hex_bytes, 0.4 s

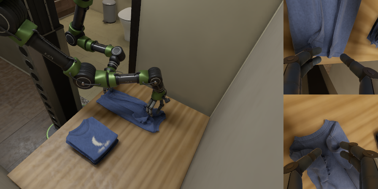R 146 827 634, -13 90 -40, -78 -35 -52, 39, tips 0 -29 145, 12 27 147, -12 28 147. L -144 835 799, -16 90 -40, -34 -43 -84, 40, tips 0 29 146, 12 -28 147, -12 -28 147. Base. Camera 903, 7 73 68, 100 -9 0

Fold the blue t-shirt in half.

6CDABC6FA99E75C80AB138008008008008008008008008007D775B7449AA8A6656AFA800800800800800800800800800800800800
